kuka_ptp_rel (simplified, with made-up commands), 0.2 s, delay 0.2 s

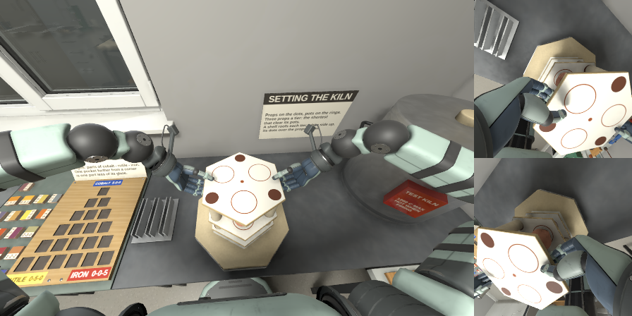R joints 118 68 76 121 57 -42 62, 384 -140 304, -14 97 -18, 3 -17 -98, 5, tips 13 28 105, 16 47 106, 4 46 106, -11 45 103. L joints 138 48 53 124 34 -37 84, 386 57 311, -13 -95 -29, -4 -29 96, 20, tips 12 -23 104, 18 -56 105, 3 -55 105, -11 -56 102. Torso joints 728. Base. Head -4 49. Camera 132 -6 698, 66 -5 -75, -7 -100 0

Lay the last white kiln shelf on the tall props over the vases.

R: PTP_REL {A1 -0.42, A2 0.00, A3 -0.40, A4 -0.03, A5 -0.33, A6 0.37, A7 -0.50}
R: GRIP(9.3)
R: SET_thumb({thumb_x 0.0, thumb_y -2.1, thumb_z 0.1})
R: SET_index({index_x 0.0, index_y 2.3, index_z -0.6})
R: SET_middle({middle_x -0.1, middle_y 2.3, middle_z -0.3})
R: SET_ring({ring_x -0.3, ring_y 2.5, ring_z -0.3})
L: PTP_REL {A1 -0.60, A2 0.10, A3 -0.43, A4 0.48, A5 -0.27, A6 1.04, A7 -0.27}
L: GRIP(17.2)
